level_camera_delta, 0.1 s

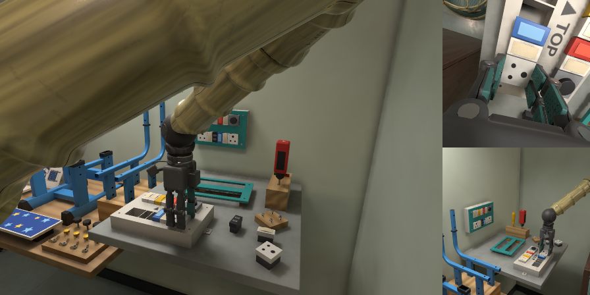R -98 334 559, 0 100 0, 32 0 95, 44. Base. Camera 394, 1 25 97, 100 -3 0

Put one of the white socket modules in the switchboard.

R500501500500500500515 B500500500
